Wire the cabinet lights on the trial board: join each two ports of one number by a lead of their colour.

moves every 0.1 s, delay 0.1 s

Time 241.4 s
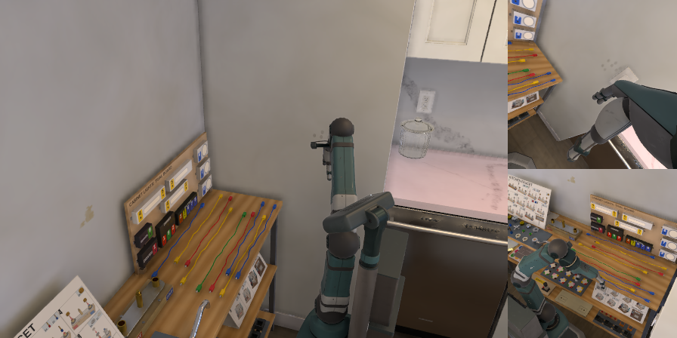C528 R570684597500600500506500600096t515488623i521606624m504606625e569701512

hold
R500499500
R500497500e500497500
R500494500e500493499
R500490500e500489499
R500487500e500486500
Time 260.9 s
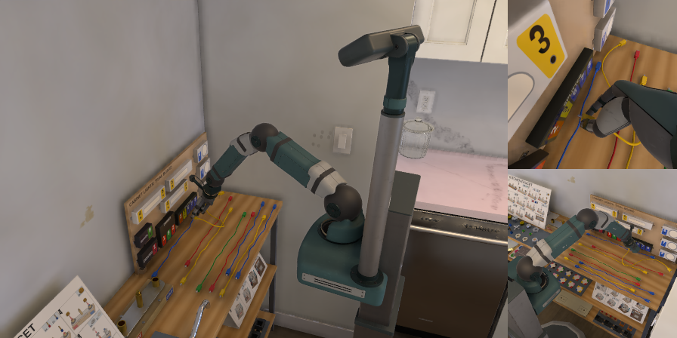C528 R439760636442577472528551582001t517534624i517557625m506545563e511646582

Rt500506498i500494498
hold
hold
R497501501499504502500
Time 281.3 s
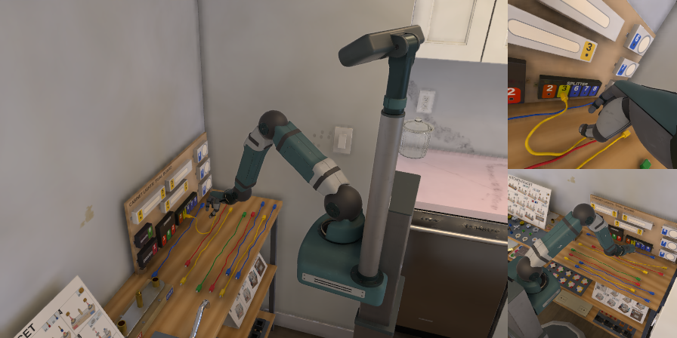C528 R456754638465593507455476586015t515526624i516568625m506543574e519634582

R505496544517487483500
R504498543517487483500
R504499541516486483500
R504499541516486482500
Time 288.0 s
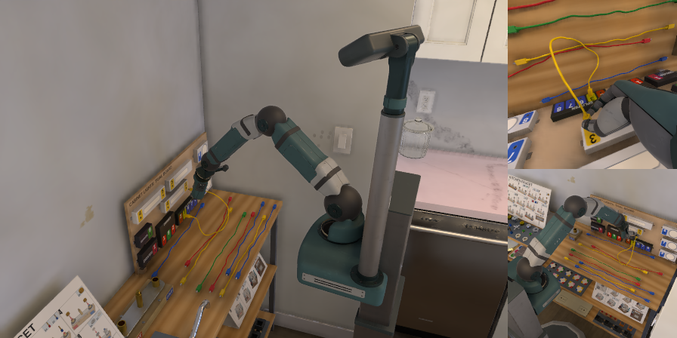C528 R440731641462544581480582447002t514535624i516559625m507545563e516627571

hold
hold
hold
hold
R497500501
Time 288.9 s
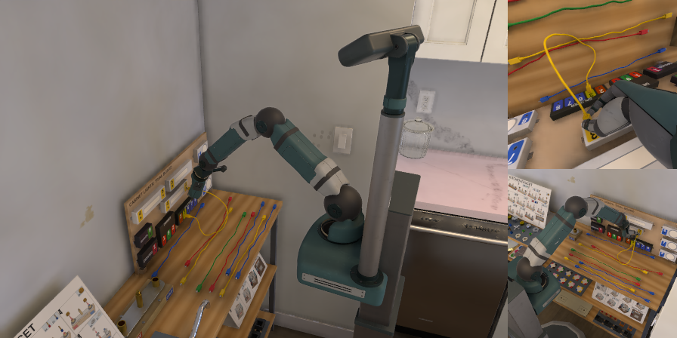C528 R438731642464544582476581446002t514535624i516559625m507545563e515628571

R495499502
R494499502t500508498i501493498
R495499502t500507498i501494498
R497499501
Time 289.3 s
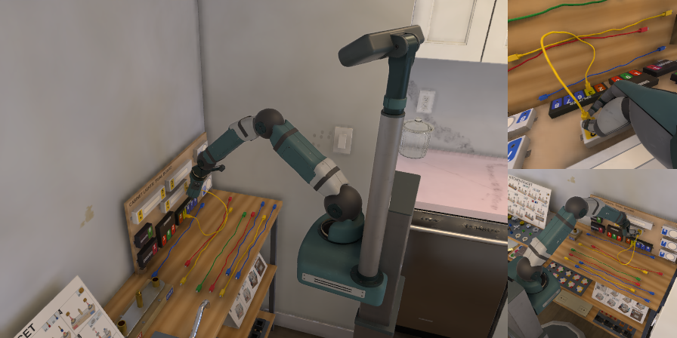C528 R436730643464544582476581446002t514536624i516559625m507545563e514629571

R498499501i501493498
Rt501509497i501491497
Rt501511496i502489496
Rt501512496i502487496
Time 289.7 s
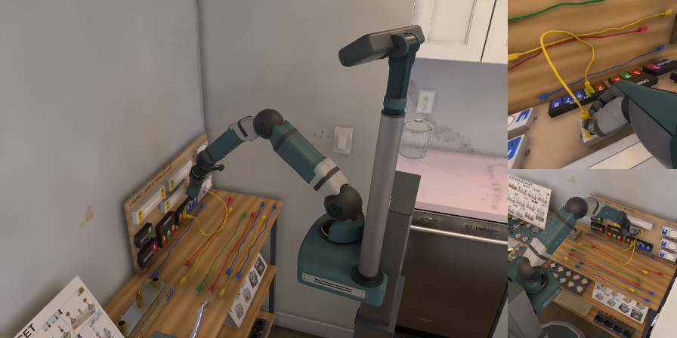C528 R436730643464544582476581446001t514536624i516559625m507545563e514629572

Rt501514495i502486495
Rt502516494i503484494
Ri503484494
Rt502519493i503481492
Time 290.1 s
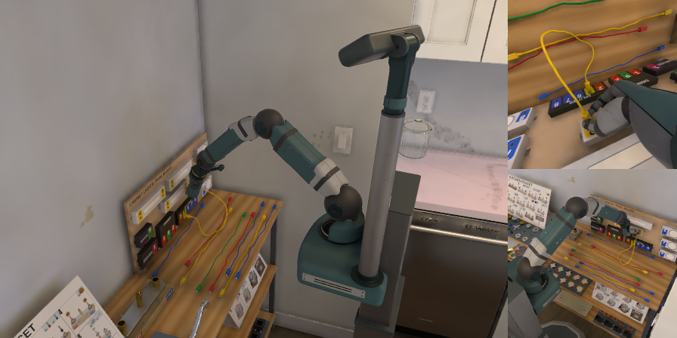C528 R436730643464544582476581446000t514537623i517559625m507545563e514629572

R498501501t503524489i503475488
R497502501t504525488i504474487
R495501502t504526488i504474487
R494500502500500500500
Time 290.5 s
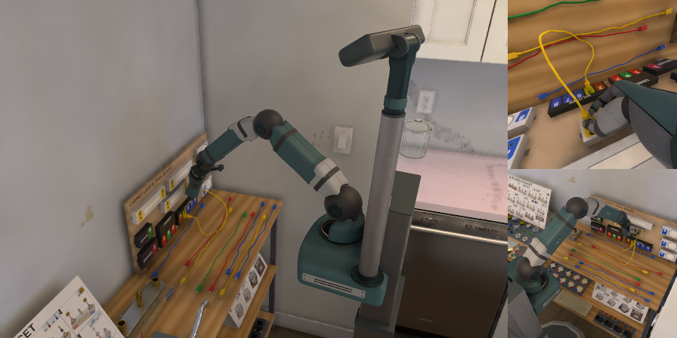C528 R435730643464545582476581446000t514537623i516558625m507545563e514630572

R492499503i505474488
R491499504
hold
hold
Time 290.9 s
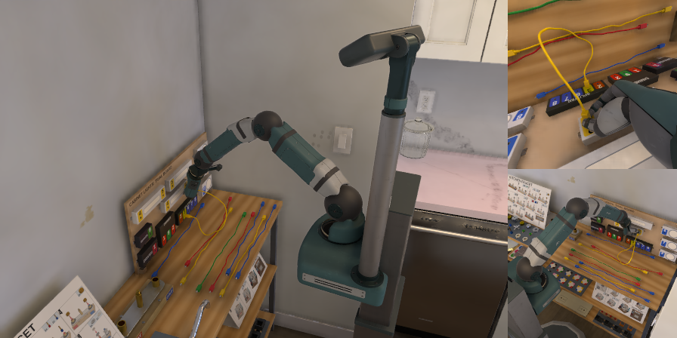C528 R433730643464545582476580445000t515537623i516559625m507545563e513631572

R499500502
R501501501
R501501500
hold
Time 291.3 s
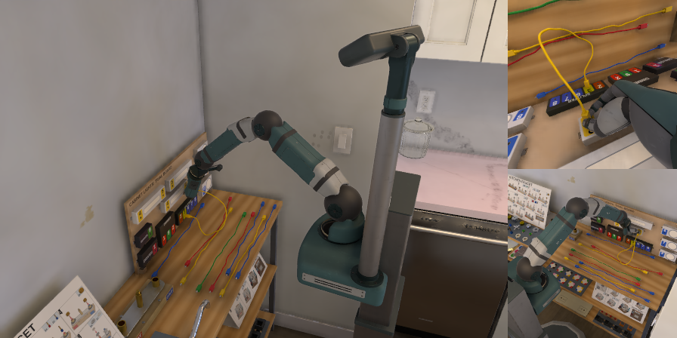C528 R434730643464544582476581446000t514537623i516559625m507545563e513631572

Rt503523490i504476489
Rt502516494i503483493m500500499
Rt501510497i501488496
hold
Rt501508497i501491497
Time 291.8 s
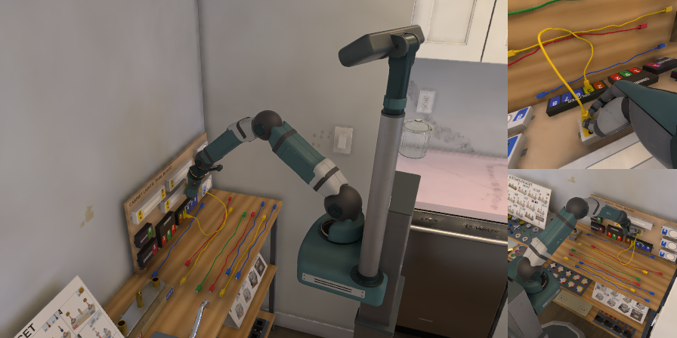C528 R434730643464544582476581446001t514536623i516559625m507545562e513631572

Rt501503499i501497499
Rt500499500i501501500
Rt500498500i500503500
Rt500496500i500505500
Rt501491500i500508500m500499505
Rt501492501i499505500m500499506
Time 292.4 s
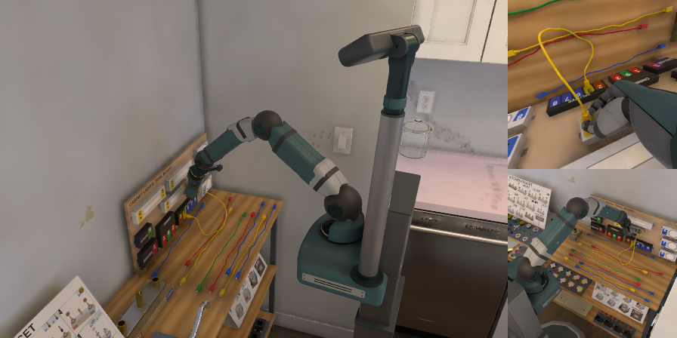C528 R434730643464544582476581446009t514531623i516565625m507545563e513631572

Rt501495501m500499506
Rm499500506
Rm500500503
R501499498m500500502
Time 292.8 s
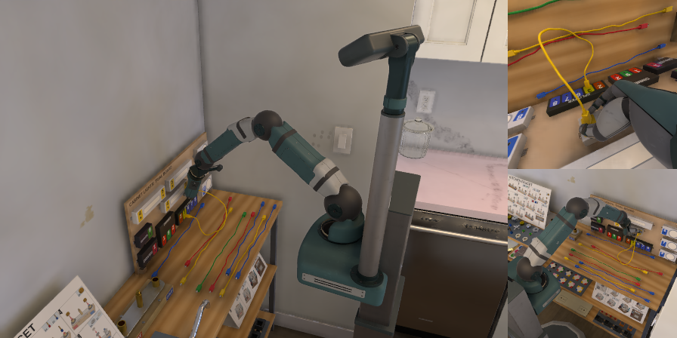C528 R434730643464544582476581446015t515526624i515568625m506544570e513631572

R505496493m500500502
R509493486500500501500
R512493478497504503500m500500502
R512495473494508505500m500500502
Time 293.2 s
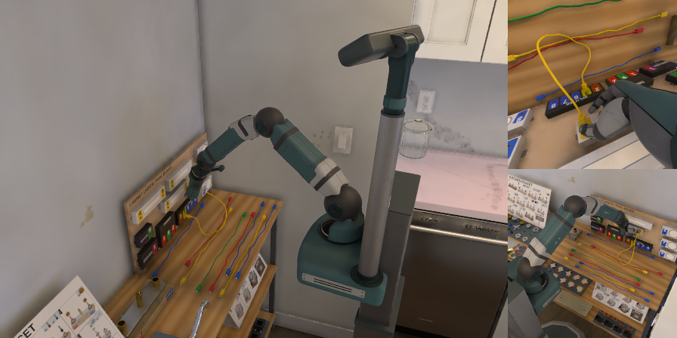C528 R436729639464544582474580446015t515526624i515568625m506544572e515627570

R510499470491514508500
R508502470488519510500
R506504472486522511500
R504505473486522511500
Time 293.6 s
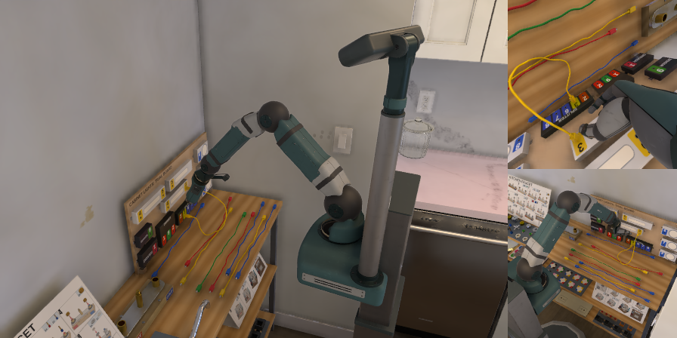C528 R441729626477552582452567444015t515526624i515568625m506543574e517620564

R503506475486522512500
R502507477486522512500
R502508478485522511500
R501508479485522511500
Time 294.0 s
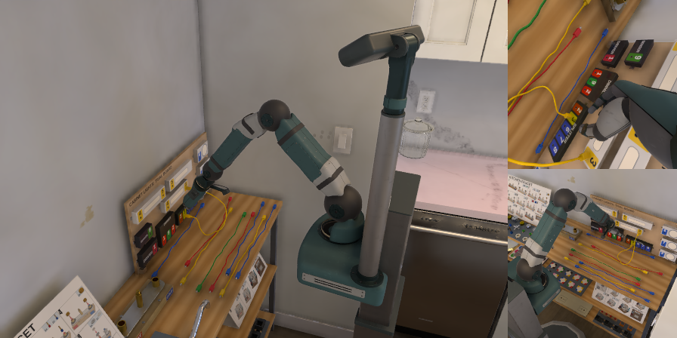C528 R443732614494568573421542455015t515526624i515568625m506543574e518618560

R501508481485522511500
R502508481485522511500
R502508482484522511500
R502508482484522511500
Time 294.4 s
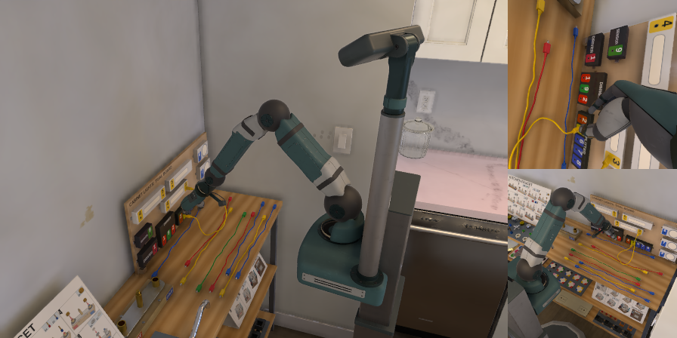C528 R444736607502581559406521474015t515526624i515568625m506543574e517617559

R502508483484521511500
R502508483484521511500
R502509483484521511500
R502509482484521511500
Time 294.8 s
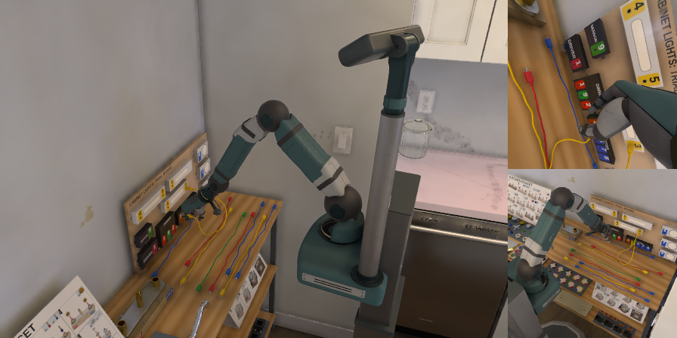C528 R445740599503593537400502503015t515526624i515568625m506543574e517617558

R503509482483520511500
R503510483483520511500
R502511483483520511500
R502512482482520511500
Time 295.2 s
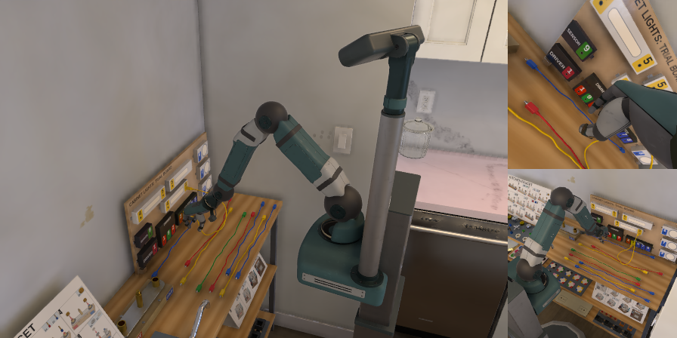C528 R445745589492599511408489538015t515526624i515568625m506543574e515619557

R502514481482520511500
R502516481482519511500
R501518481481519512500
R501520482481518511500
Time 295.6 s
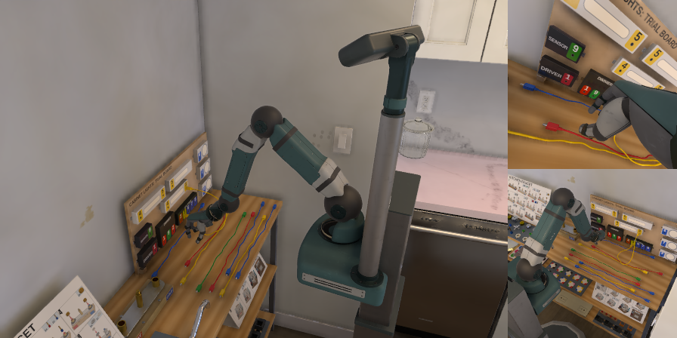C528 R445751581477597491423488563015t515526624i515568625m506543574e512621557

R500521484483516510500
R499522487486513508500
R498521491491508505500
R498517494495504503500
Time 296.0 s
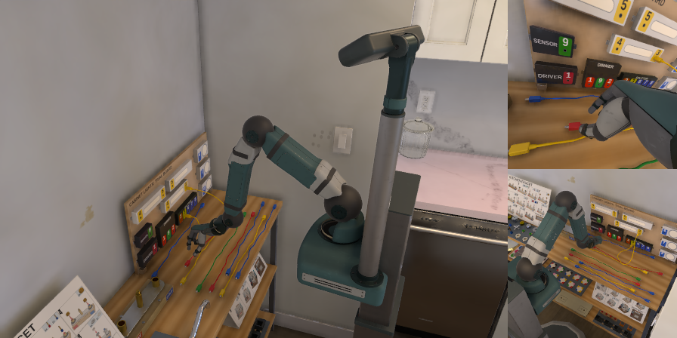C528 R444760575460589477440495580015t515526624i515568625m506543574e505630557

R499510497
hold
hold
hold
hold
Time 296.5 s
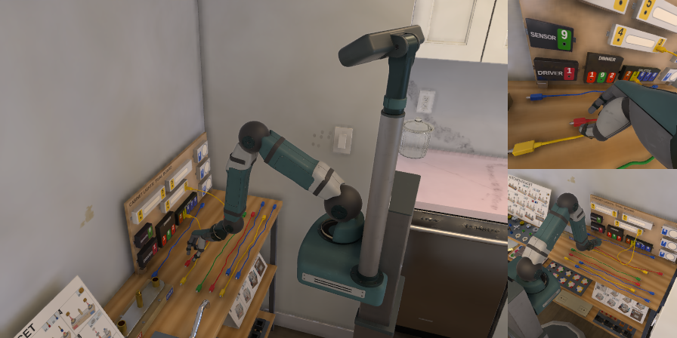C528 R444763573458587475442496581015t515526624i515568625m506543574e502634557

R495505499
R491511497500499500500
R492513497
R495513498500499500500
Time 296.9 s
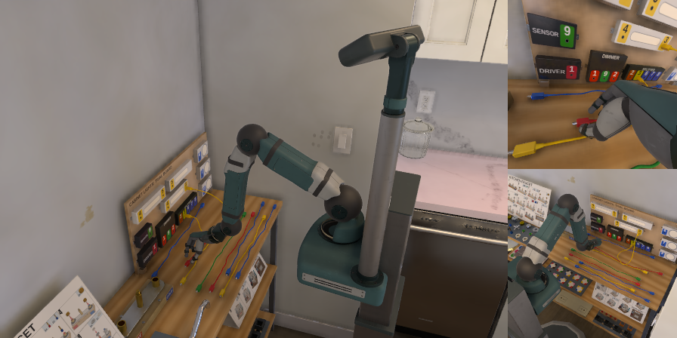C528 R441767573459587474441496581015t515526624i515568625m506543574e500638557

R498511499
R499508500
R500505500
hold
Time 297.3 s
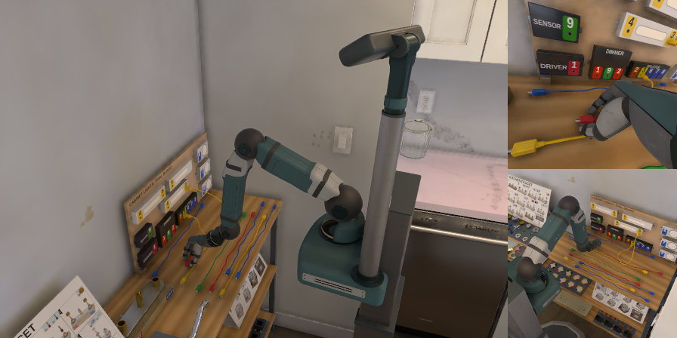C528 R440769572459587474441496581014t516527624i515568625m506543574e499640558

hold
Rt500504500i500496500
hold
Rt499503500i500496500
Rt498503500i500496500
